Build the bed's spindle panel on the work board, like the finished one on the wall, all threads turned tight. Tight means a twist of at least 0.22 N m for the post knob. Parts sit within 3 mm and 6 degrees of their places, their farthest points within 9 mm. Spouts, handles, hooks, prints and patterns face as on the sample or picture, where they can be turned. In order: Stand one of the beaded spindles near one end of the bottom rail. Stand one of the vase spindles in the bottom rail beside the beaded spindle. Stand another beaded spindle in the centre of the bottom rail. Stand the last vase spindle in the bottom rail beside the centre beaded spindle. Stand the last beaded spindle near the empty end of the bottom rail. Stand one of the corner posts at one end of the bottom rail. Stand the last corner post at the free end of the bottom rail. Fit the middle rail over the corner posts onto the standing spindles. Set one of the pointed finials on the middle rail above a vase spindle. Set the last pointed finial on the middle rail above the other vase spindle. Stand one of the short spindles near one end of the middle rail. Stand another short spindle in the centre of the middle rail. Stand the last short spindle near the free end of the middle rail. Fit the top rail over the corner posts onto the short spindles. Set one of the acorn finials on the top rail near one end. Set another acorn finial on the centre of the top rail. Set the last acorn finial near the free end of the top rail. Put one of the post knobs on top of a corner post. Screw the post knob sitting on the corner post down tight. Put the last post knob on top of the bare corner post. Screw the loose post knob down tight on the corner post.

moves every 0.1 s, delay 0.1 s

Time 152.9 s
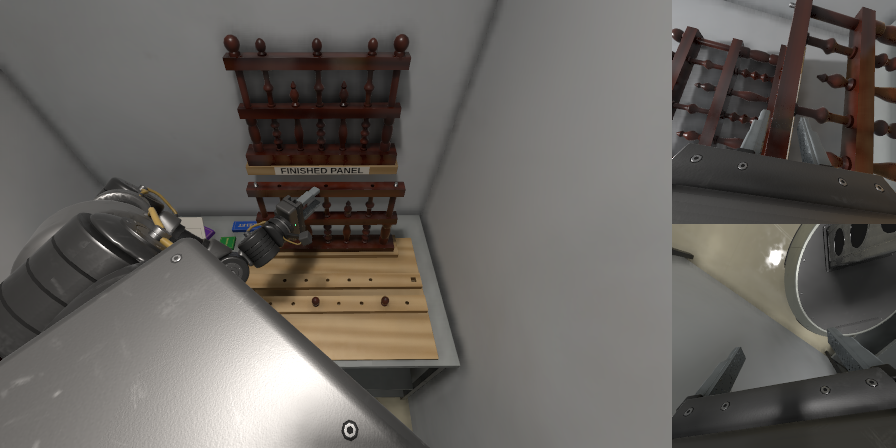C551 R550752175499600502423498564110e557629136 L488635382560503580499600497038e396600336 E539550

L513510469483504503500
L515512476481504503500
L515512478480504503500
L515512478479504503500
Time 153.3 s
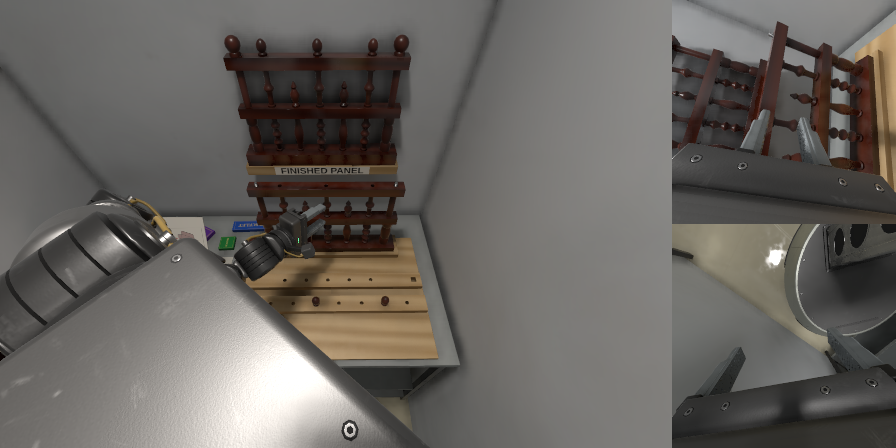C551 R550752175499600502423498564110e557629136 L493639370563524574494596474038e394600335 E539550

L516511477479505504500
L516511477479505504500
L515512477479504504500
L516514477479503505500
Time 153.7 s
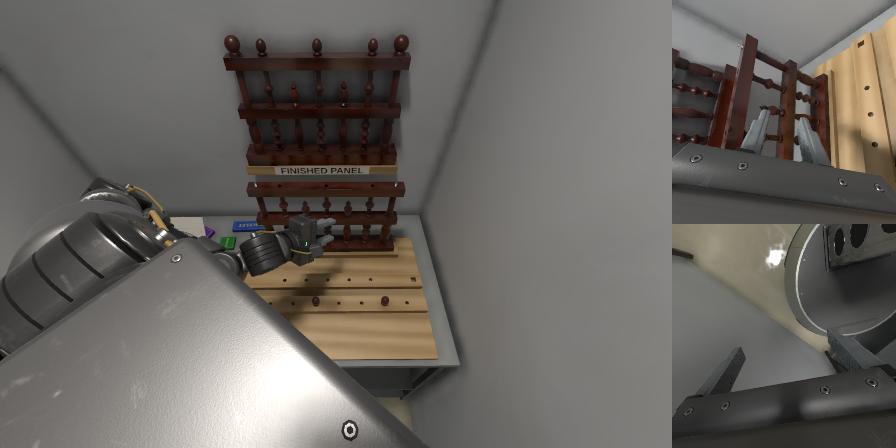C551 R550752175499600502423498564110e557629136 L499643361565546560488585448038e395594340 E539550

L517515477479503505500
L518517477479502506500
L519519478479500507500
L520522479480498508500
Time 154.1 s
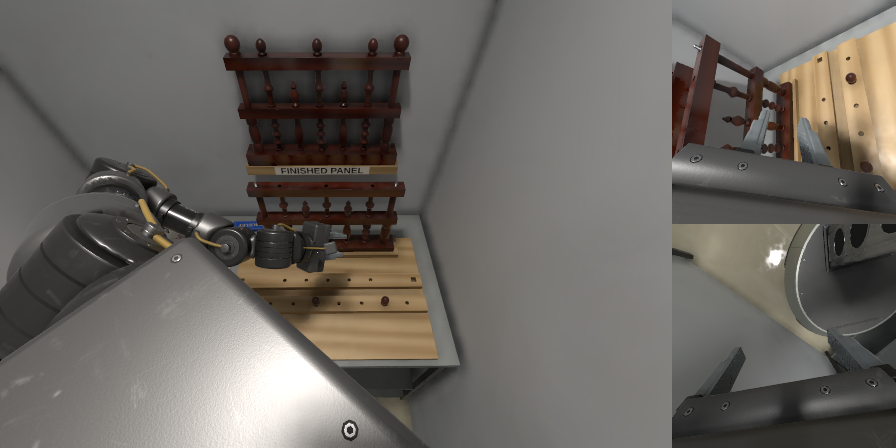C551 R550752175499600502423498564110e557629136 L506649352563565542481566427038e402589348 E539550

L522526481480497509500
L523530484482495511500
L525533488484493513500e579502529
L526535491487491515500e587505523
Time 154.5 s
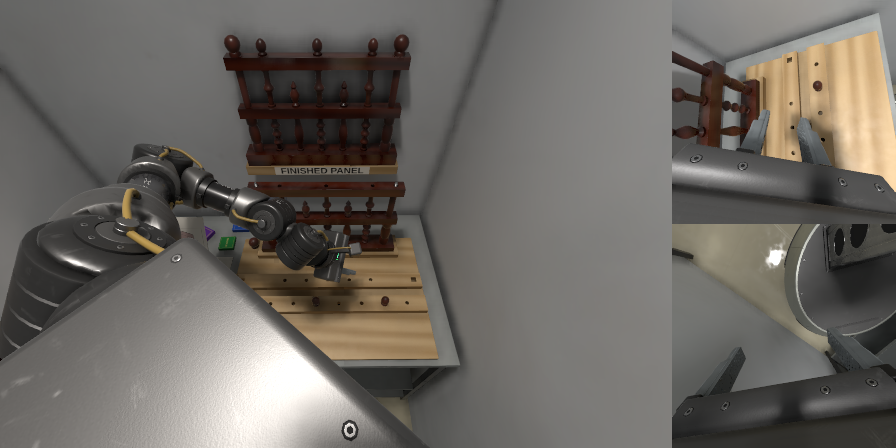C551 R550752175499600502423498564110e557629136 L515660344552581527478543412038e425590359 E539550

L527536494489489516500
L527537494489488517500
L527536494490488517500
L526536494490489517500
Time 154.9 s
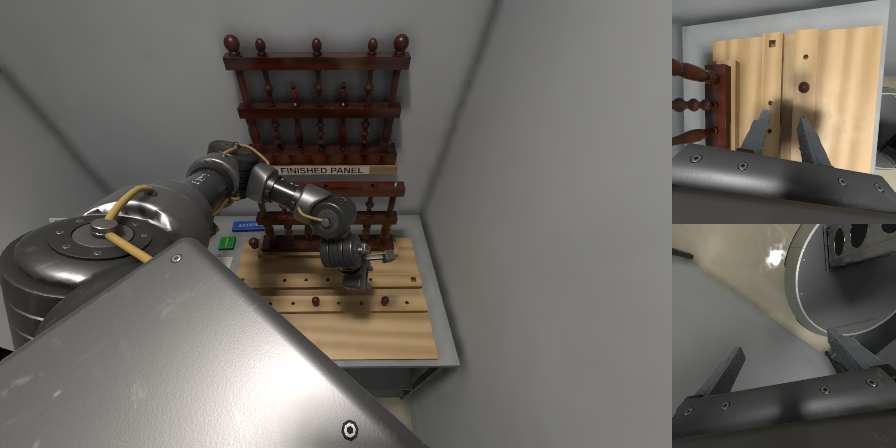C551 R550752175499600502423498564110e557629135 L525674342530593520485525404038e457594361 E539550

L525537493490489516500
L522540493490490515500
L519544493490491513500
L511541495491493509500
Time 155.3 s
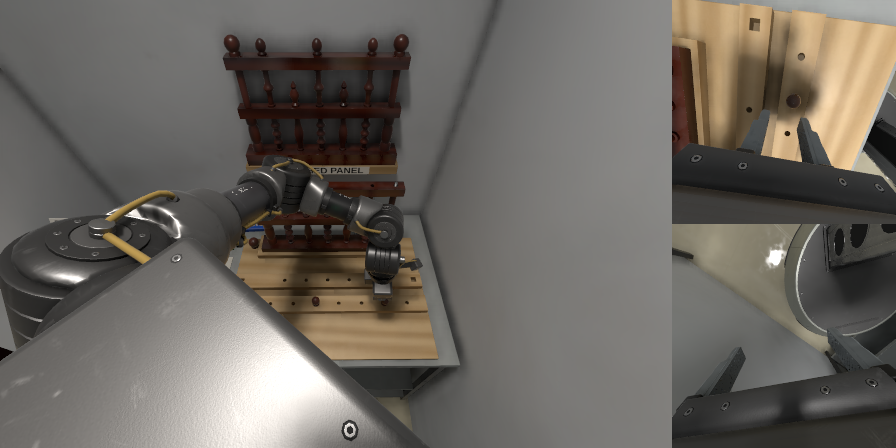C551 R550752175499600502423498564110e557629136 L534689339507599509495509401038e479601353 E539550

L505534498493495505500
L500520500496498502500
L500508500
hold
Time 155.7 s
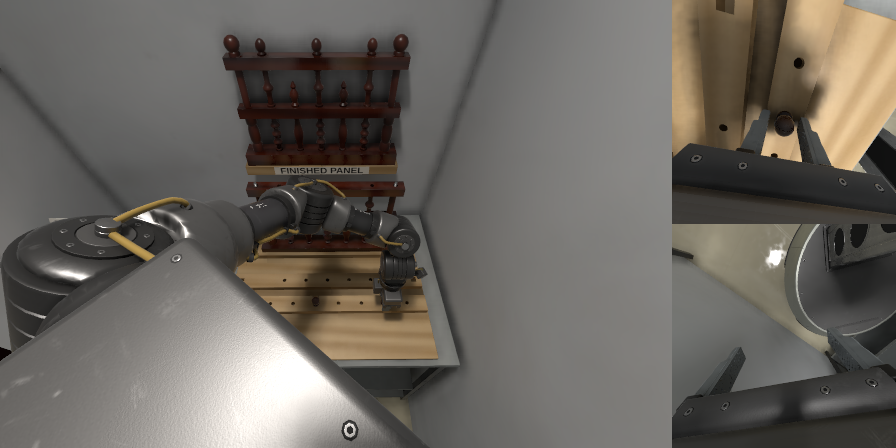C551 R550752175499600502423498564110e557629135 L537701338499600500500500400038e484605349 E539550

hold
hold
L500499500500500500462
hold
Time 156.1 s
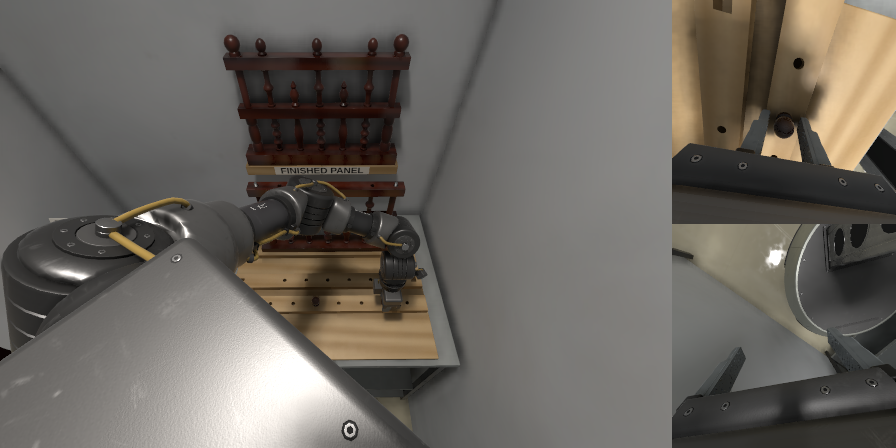C551 R550752175499600502423498564110e557629136 L537701338500600500500500400038e483605349 E539550

hold
L500497500
L500486501e498490506
L499472503e497483512
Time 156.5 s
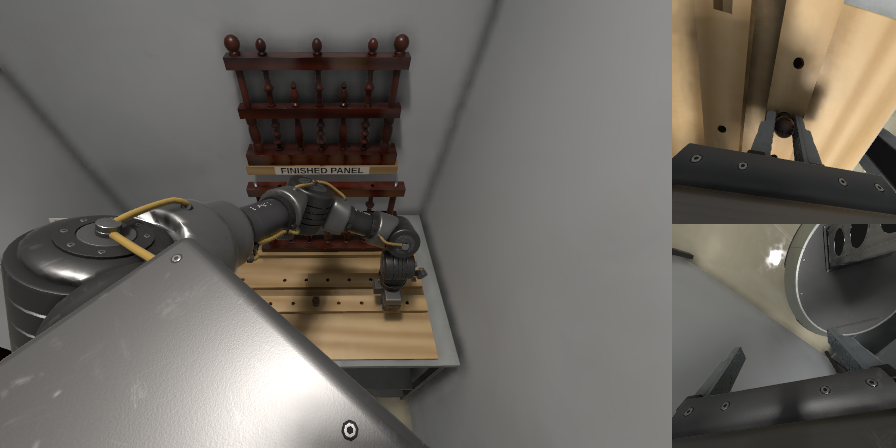C551 R550752175499600502423498564110e557629136 L537700338500600500500500400023e483604350 E539550

L498458510e496471519
L496451516e497459524
L495448523e498446526
L493451529e496446523
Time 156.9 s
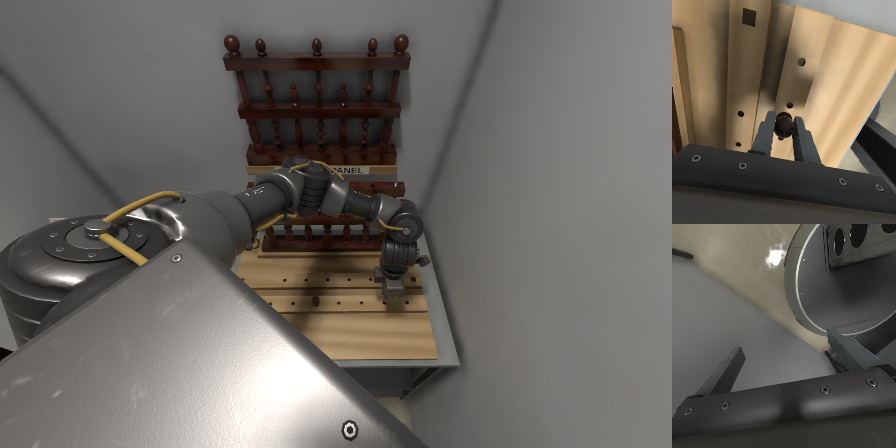C551 R550752175499600502423498564110e557629136 L536683342500600501500501400023e482589358 E539550

L493452533e493445520
L493453534e489453516
L492453535e489455513
L492454535e488457510
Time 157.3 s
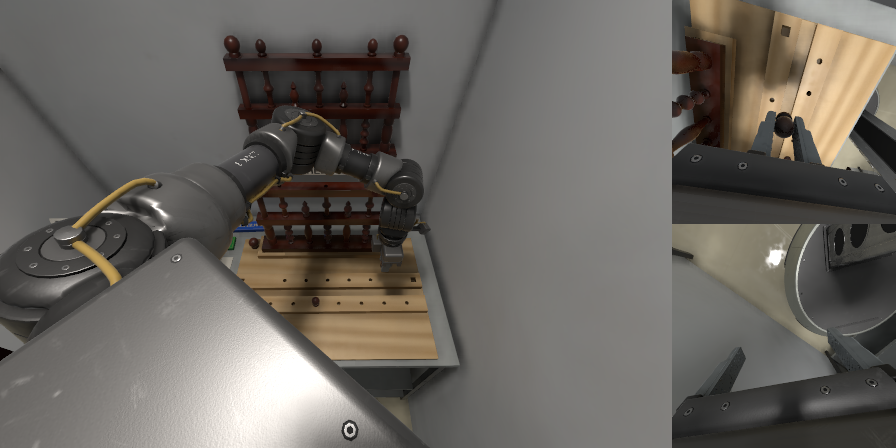C551 R550752175499600502423498564110e557629136 L533665355500600500500500400023e478569365 E539550

L493454535e488454507
Re500501499 L493454535e490454505
L493454534e492452503
L492454534e493457500
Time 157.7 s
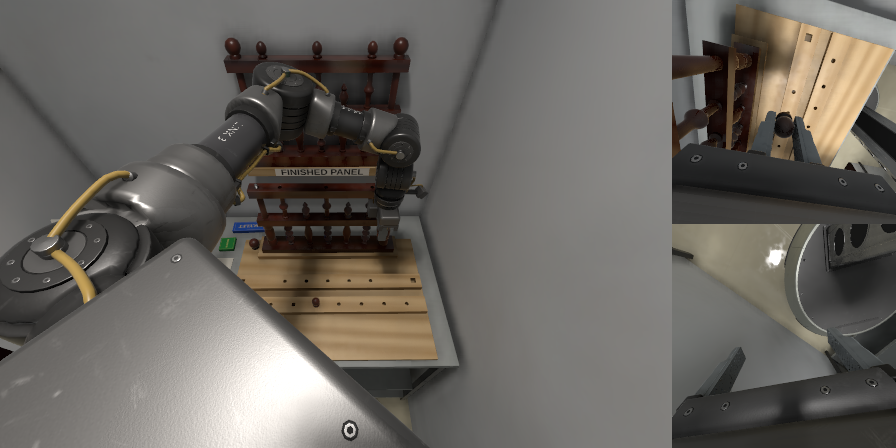C551 R550752175499600502423498564110e557630136 L530647369500600500500500400023e474551367 E539550

L492452535e493458498
L492455534e496463496
L493454536e498467495
L493460534e501475495
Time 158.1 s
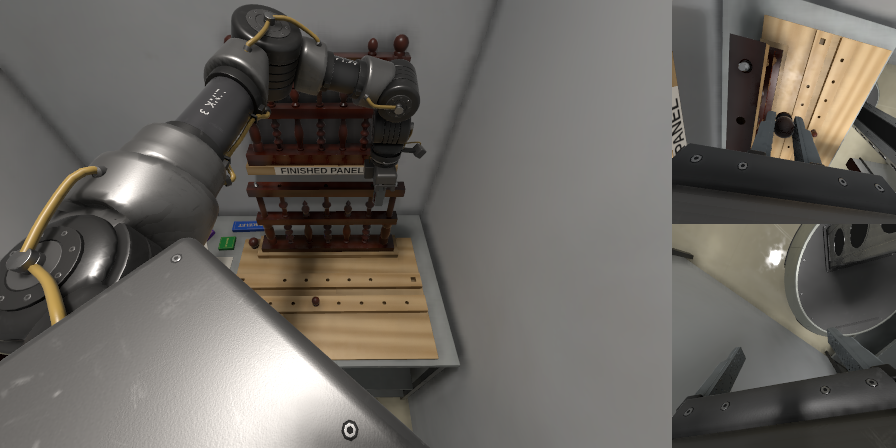C551 R550752175499600502423498564110e557629136 L527627383500600500500500400023e472536366 E539550

L495482526
L497505516
L498513508
hold
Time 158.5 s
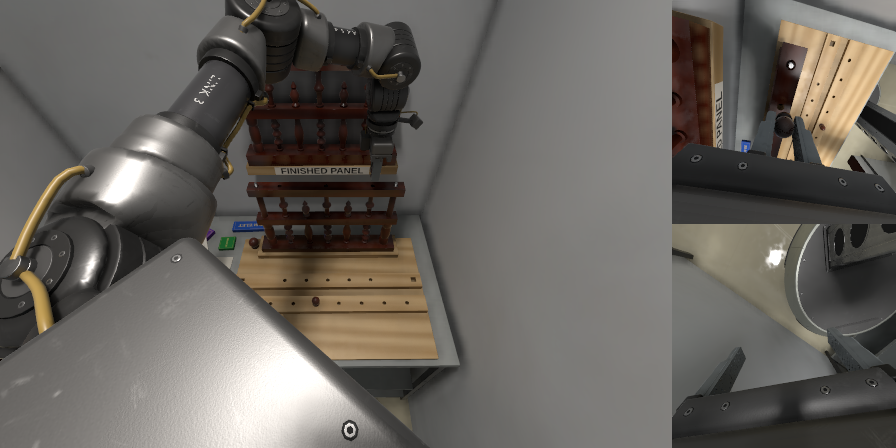C551 R550752175499600502423498564110e557629136 L525622392500600500500500400023e474535366 E539550

hold
hold
hold
hold
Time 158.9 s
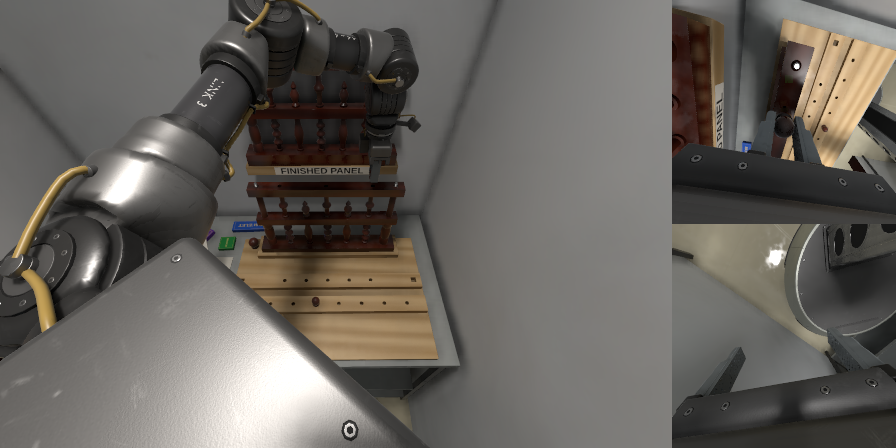C551 R550752175499600502423498564110e557629136 L525623393500600500500500400023e474535366 E539550

L500506500
L500511500
L500513500
L500511500
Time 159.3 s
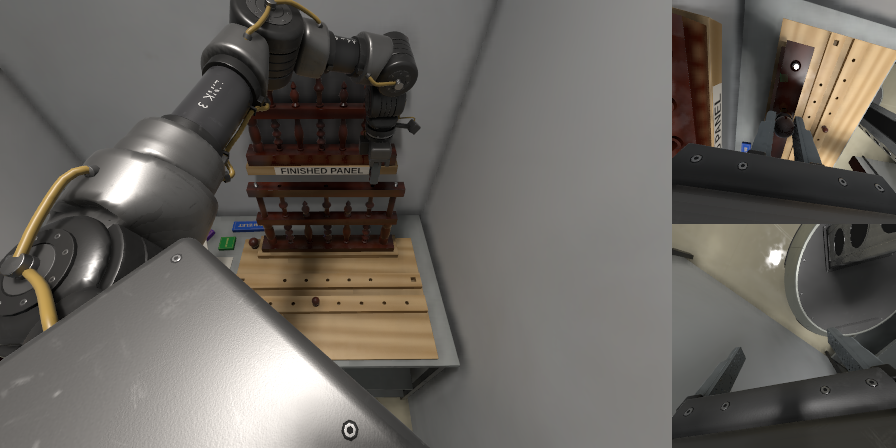C551 R550752175499600502423498564110e557629136 L525626393500600500500500400023e474537366 E539550

L500511500
L500511500
L499512501
L499514501
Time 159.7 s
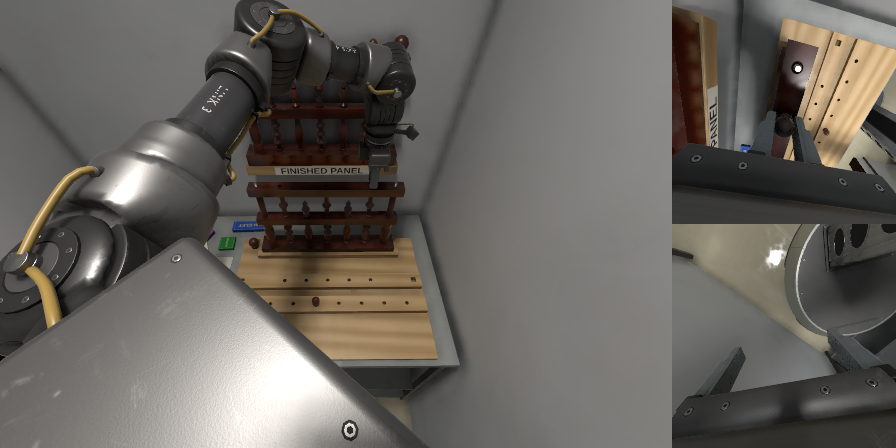C551 R550752175499600502423498564110e557629136 L526629393500600501500501400023e474539367 E539550

L499512502
hold
L498509501
hold
L498509501499500500500
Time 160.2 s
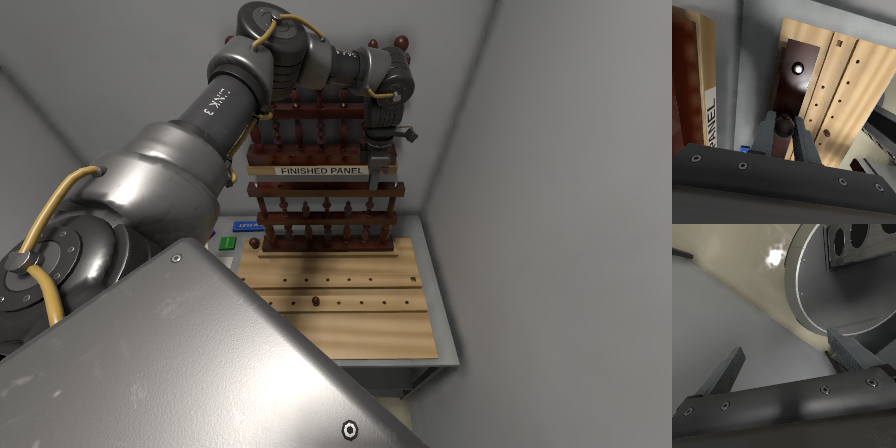C551 R550752176499600502423498564110e557629137 L526630394500600501500501400023e474540367 E539550

hold
L499507501
L499503500
L499501499500500501514
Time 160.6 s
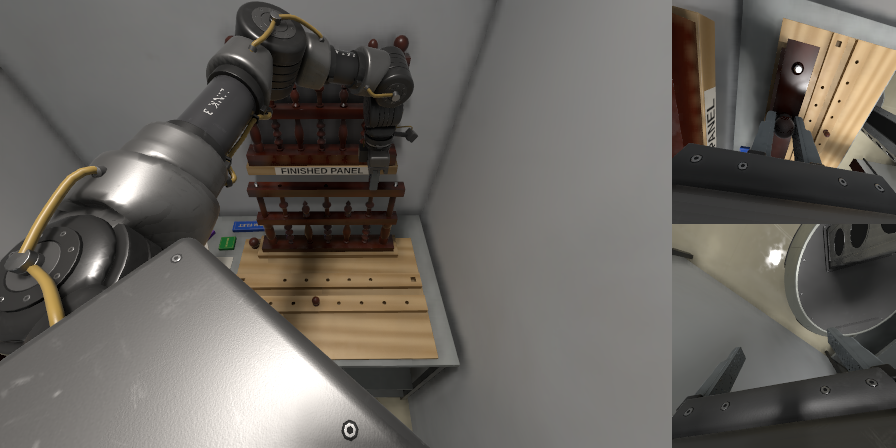C551 R550752175499600502423498564110e557629136 L526630393501600500500500400023e474540367 E539550

hold
L499500499
hold
hold
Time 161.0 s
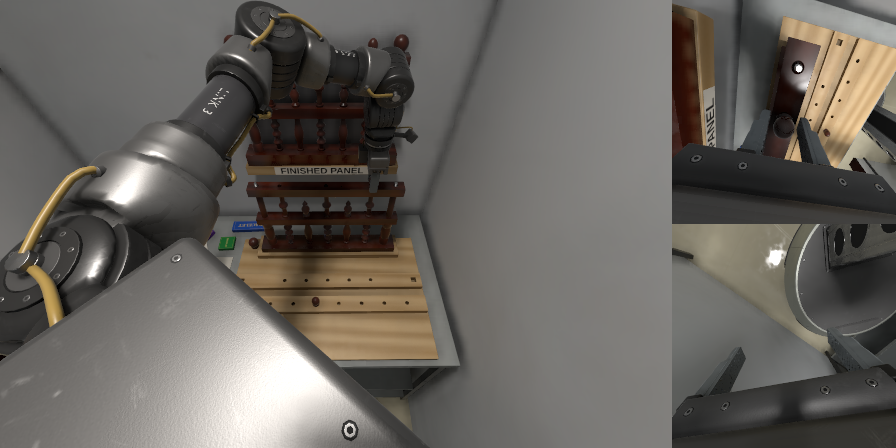C551 R550752175499600502423498564110e557629136 L525630392500600500500500400037e474540367 E539550

hold
L500493501
L500479501
L499463498
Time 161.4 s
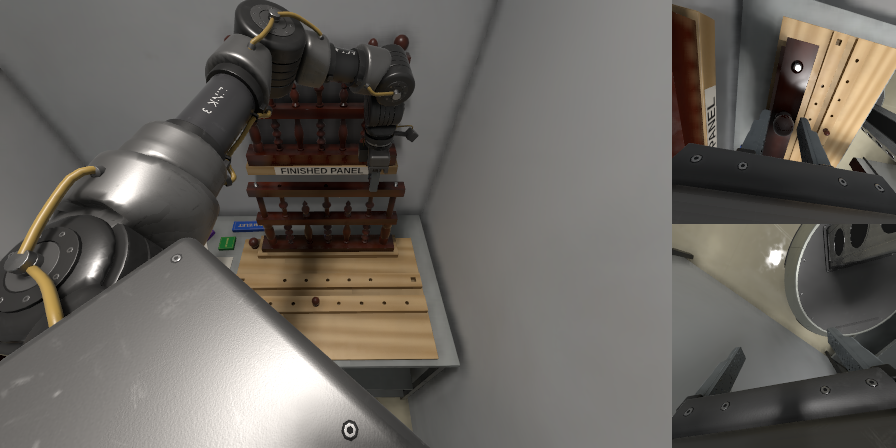C551 R550752175499600502423498564110e556629135 L525627393500600500500500400037e473538366 E539550

L496450493e491465494
L489462484e483466495
L480492473e472482500
L474524466
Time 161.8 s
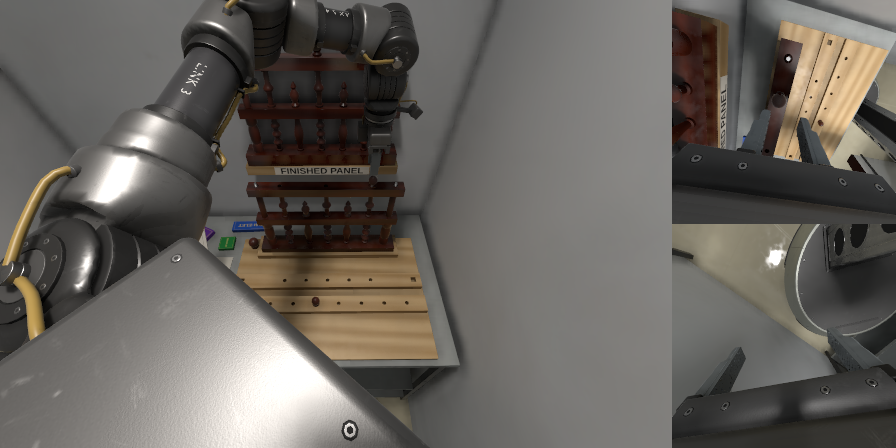C551 R550752175499600502423498564110e556629136 L521614387500600501500501400037e466527366 E539550

L474540467
L475546469
L477547468
L478545467
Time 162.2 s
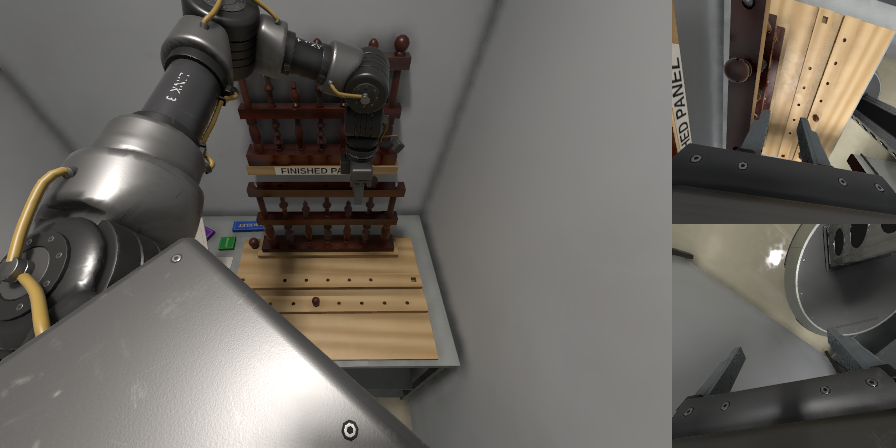C551 R550752175499600502423498564110e557629135 L511631374500600501500501400037e456536368 E539550

L478545467
L476545468
L476546468
L476546469
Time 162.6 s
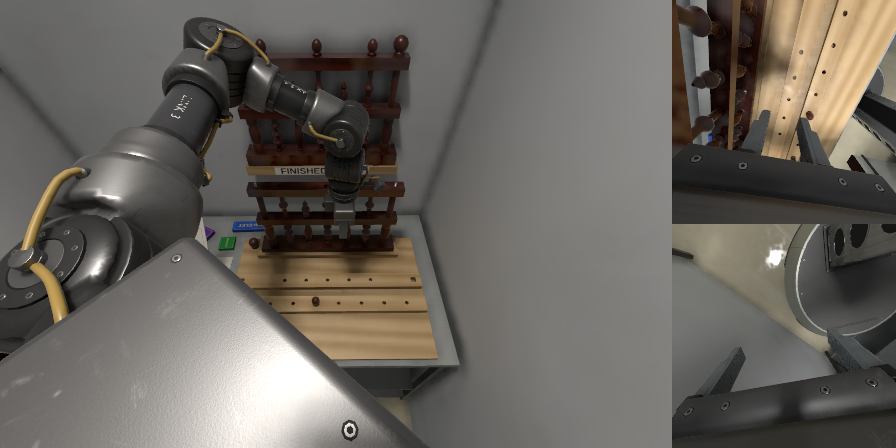C551 R550752175499600502423498564110e557629136 L502649361500600501500501400037e451548370 E539550

L477546469
L477546468
L477546467
L477547469
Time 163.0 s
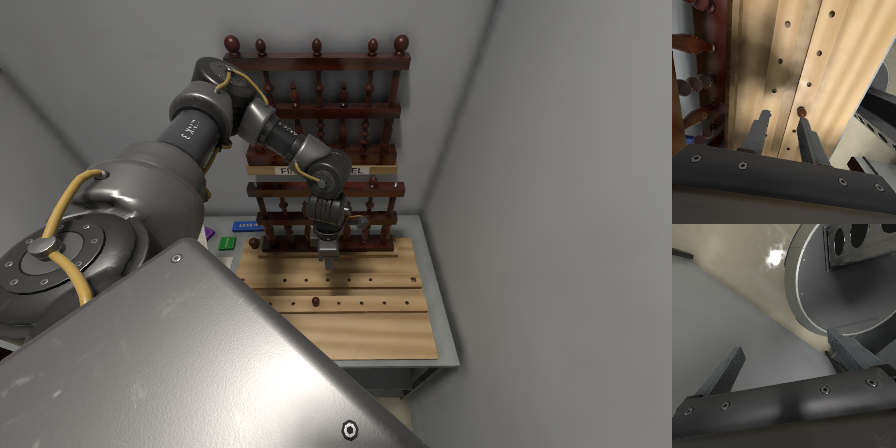C551 R550752175499600502423498564110e556629136 L493668348500600500500500400037e448563370 E539550

L480549474
L483552478
L487556483e492547488
L492552488
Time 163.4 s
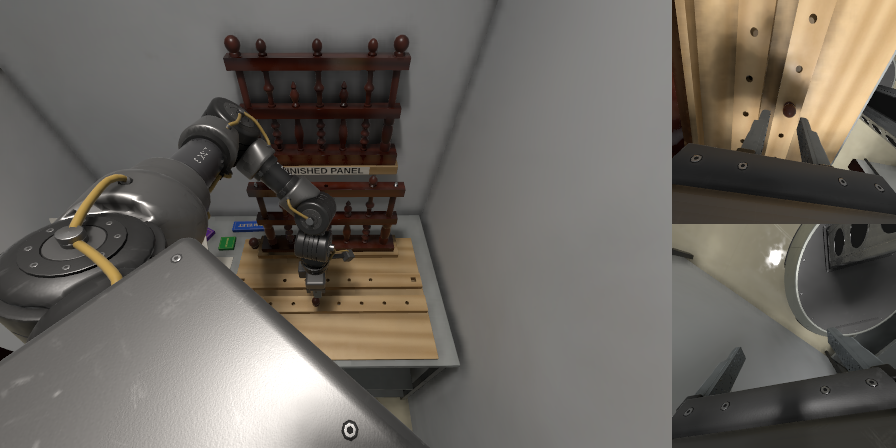C551 R550752175499600502423498564110e557629136 L486688339500600500500500400037e446579366 E539550

L495543494
L499527498
hold
L501503500
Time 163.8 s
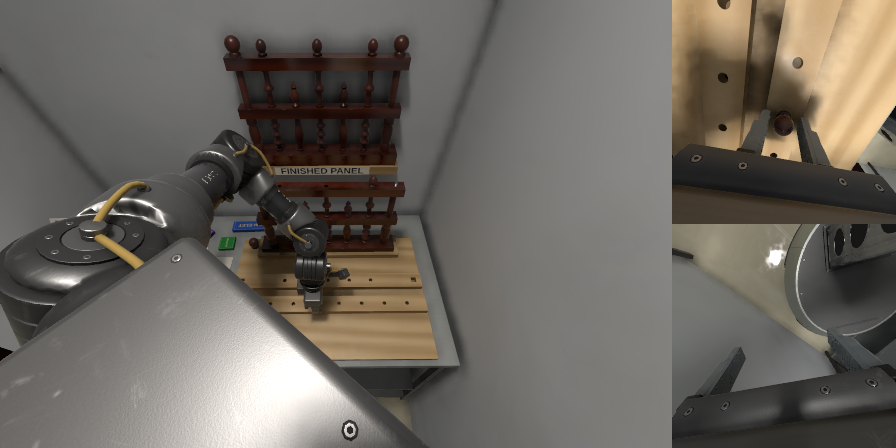C551 R550752175499600502423498564110e557629136 L484701338500600500500500400037e446589363 E539550

hold
hold
L499499500500500500463
hold
hold
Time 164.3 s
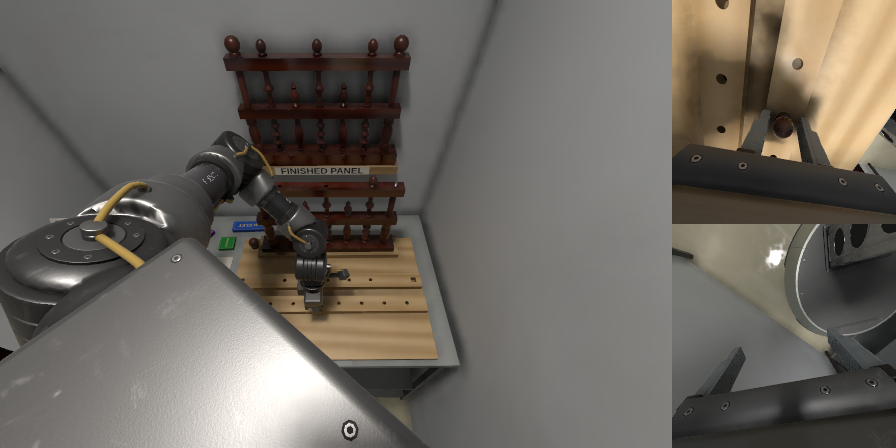C551 R550752175499600502423498564110e557629136 L484701338500600500500500400028e446589363 E539550

L500497501
L500486502
L501473503
L502460509
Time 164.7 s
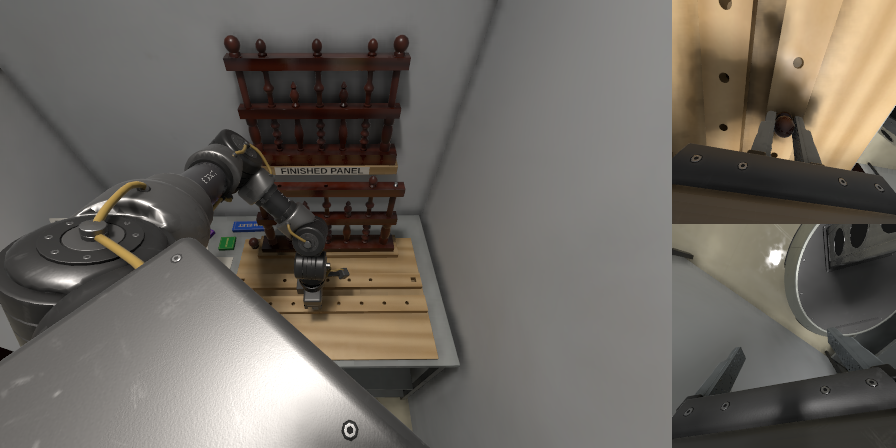C551 R550752175499600502423498564110e557629136 L484698338500600501500501400023e444586364 E539550

L503451515e489464511
L503449523499499500500e489459510
L504451529
L505453533
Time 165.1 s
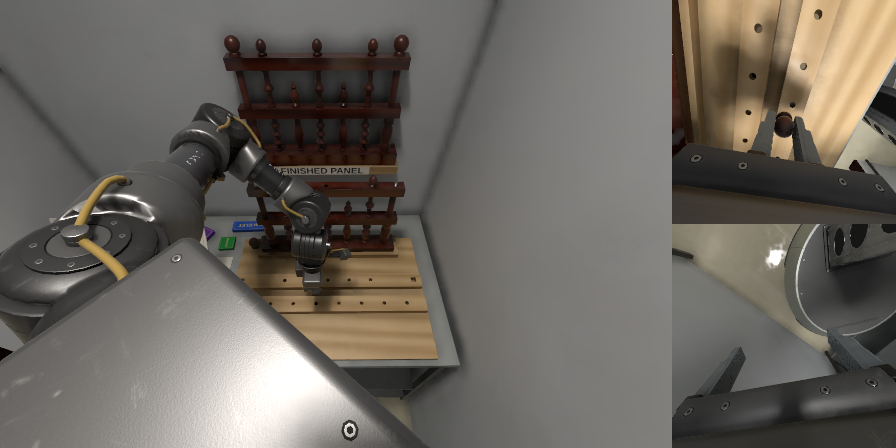C551 R550752175499600502423498564110e557629136 L485679345501600500501500400023e440571368 E539550

L505453534
L505454535
L505454535
Re501500500 L505454535e495469500
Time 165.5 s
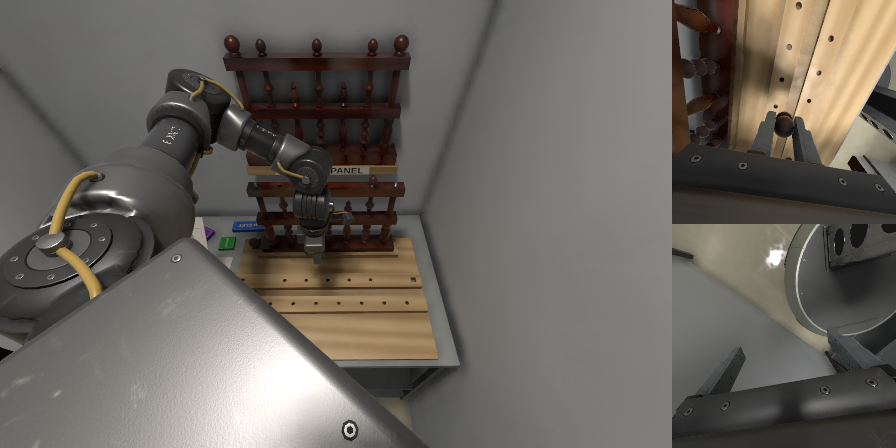C551 R550752175499600502423498564110e557629136 L488660359500600500501500400023e436558369 E539550

L505454535e498469499
L506455534
L506454534
L505454534e504469498
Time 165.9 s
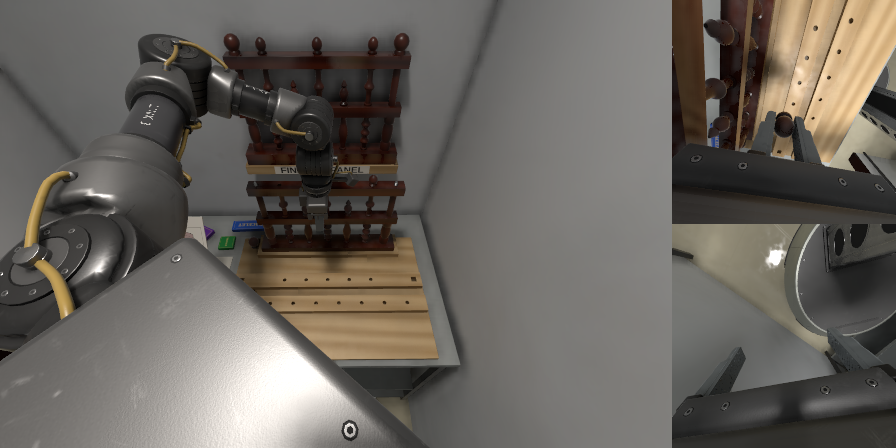C551 R550751175499600502423498564110e557629135 L490640372500600500501500400023e434546368 E539550

L505454535e509467498
L505455535e513465497
L505461534e514468496
L504482527
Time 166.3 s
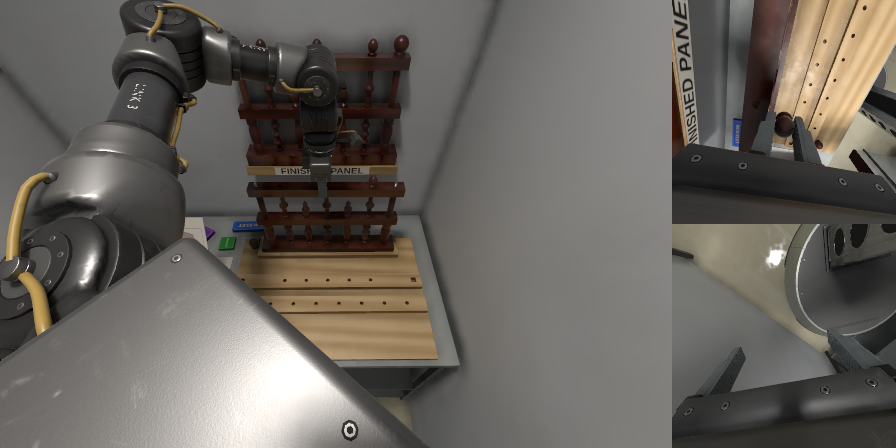C551 R550752175499600502423498564110e557630136 L492623386500600499501499400023e438533367 E539550

L503504517
L501512508
hold
hold
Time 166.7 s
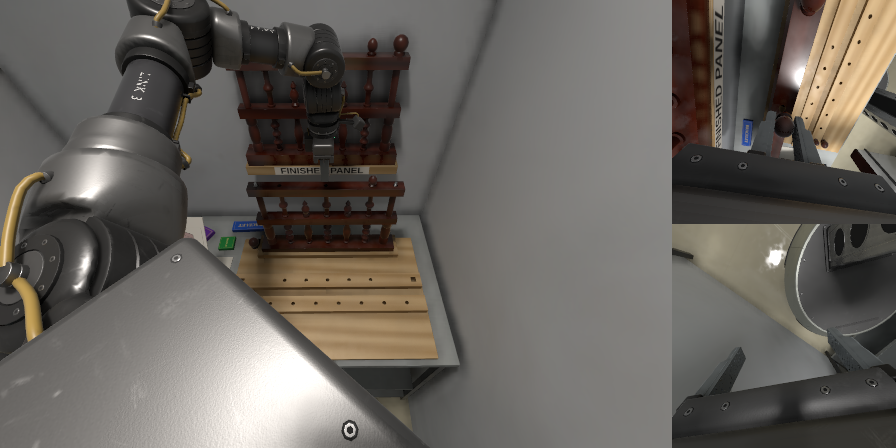C551 R550752175499600502423498564110e557629135 L493623392500600499501499400023e441533367 E539550

hold
hold
hold
L501506501
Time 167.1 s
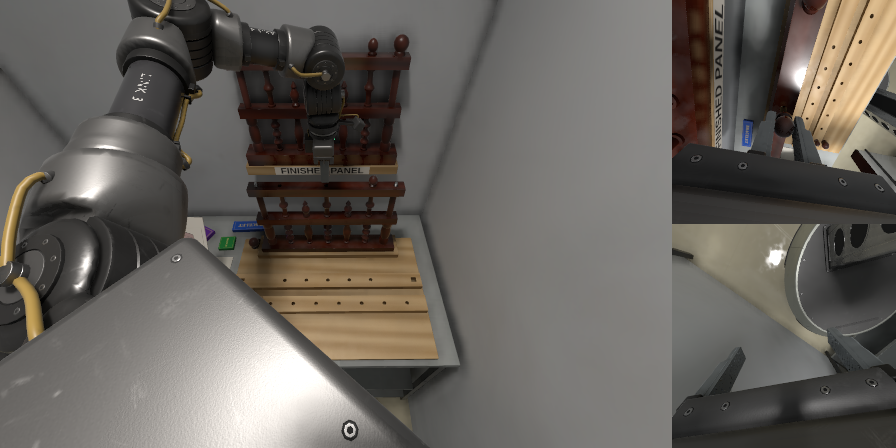C551 R550752175499600502423498564110e557629136 L493623393500600500501500400023e441533368 E539550

L501511501500501500500
L500513500
L500511500
L500511500
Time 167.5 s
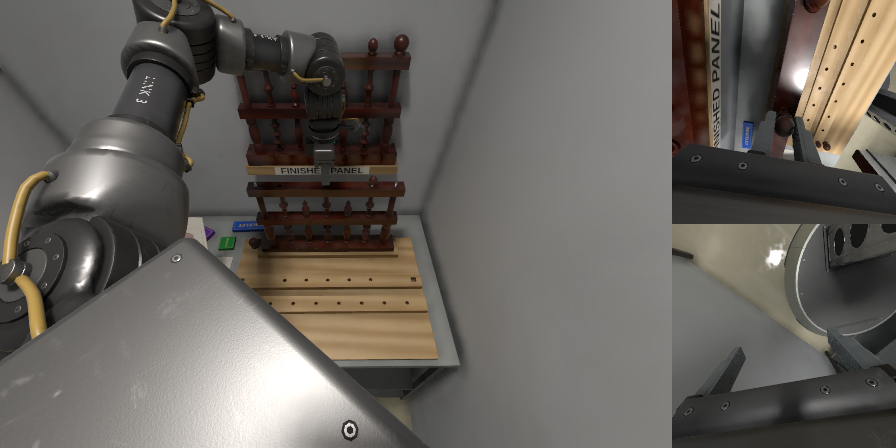C551 R550752175499600502423498564110e557629135 L493627393500600500500500400023e442536368 E539550

L500510500
L499512500
L498513501500500500500
L498512502
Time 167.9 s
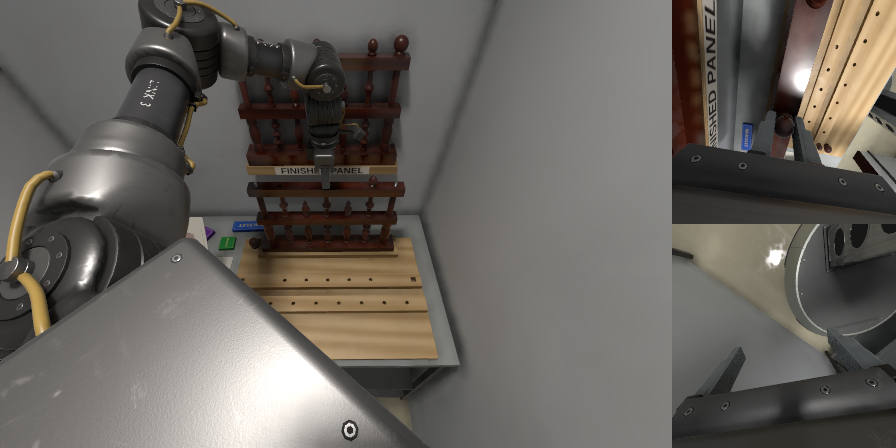C551 R550752175499600502423498564110e557629136 L493630393500600500500500400023e442538369 E539550

hold
hold
hold
L499505500
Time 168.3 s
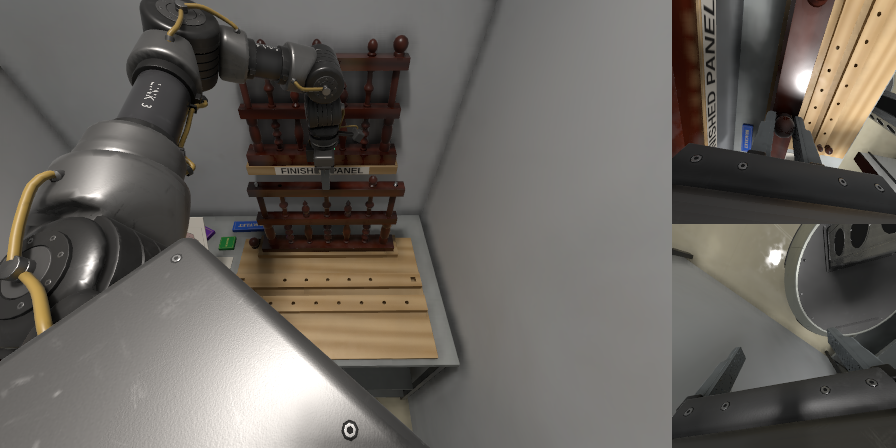C551 R550752176499600502423498564110e557629137 L493630394501600501500501400023e442538369 E539550

L499501499499500501514
L499500499
hold
L500500499500500500500
